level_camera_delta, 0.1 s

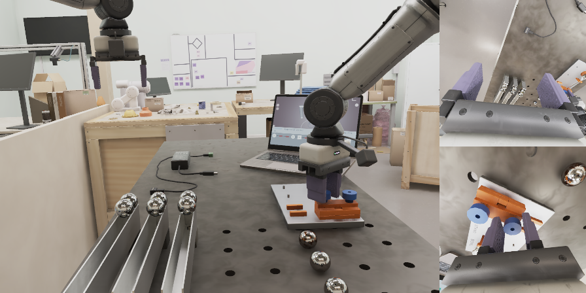R 200 247 644, 0 100 0, -81 0 -59, 33. L -233 20 808, 0 100 0, 97 0 24, 94. Base. Camera 1262, -1 22 98, 100 4 0

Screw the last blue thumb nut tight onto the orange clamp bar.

R500500500500476500486 B500500500
